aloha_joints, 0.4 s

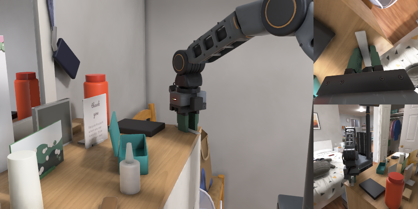R joints -50 45 71 0 64 0, 425 430 12, 0 0 -100, 76 -66 0, 23. Torso joints 538. Camera -462 268 269, 94 27 -21, 28 -96 -1
[-0.865, 0.782, 1.247, 0.005, 1.111, 0.007, 0.24, 0.538]

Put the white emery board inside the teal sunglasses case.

[-0.866, 0.780, 1.245, 0.005, 1.115, 0.007, 0.00, 0.538]
